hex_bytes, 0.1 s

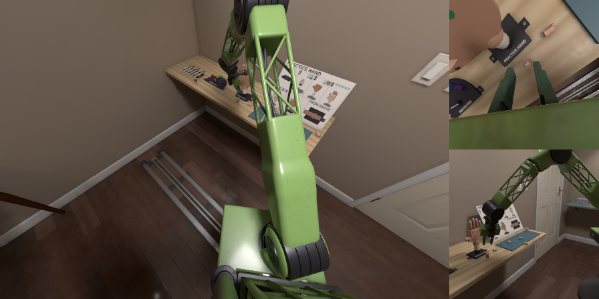R 101 630 953, 33 92 20, 31 9 -94, 34. Base. Camera 725, 0 82 58, 100 0 0

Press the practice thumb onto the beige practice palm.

7EB7F181F79180B8D7ACF800800800
